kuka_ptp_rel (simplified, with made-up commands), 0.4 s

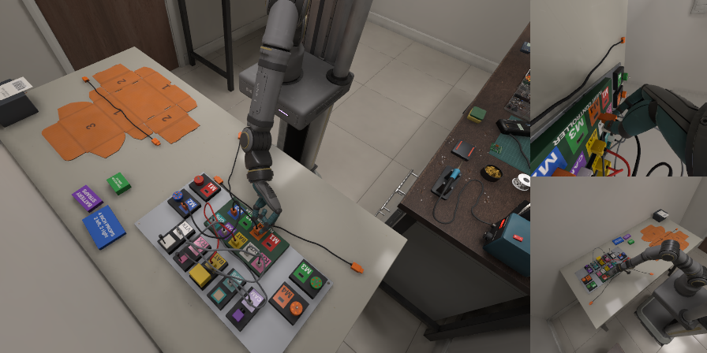R joints -37 45 -8 104 -39 -34 -29, 519 325 57, 71 10 -70, -8 99 6, 6, tips 16 26 104, 13 51 106, 5 38 53. Torso joints 578. Base. Camera 748 511 696, -45 -36 -82, -67 74 5

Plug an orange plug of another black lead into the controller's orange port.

PTP_REL {A1 -0.07, A2 0.91, A3 -0.02, A4 -0.61, A5 -0.09, A6 0.17, A7 -0.24}
GRIP(0.0)
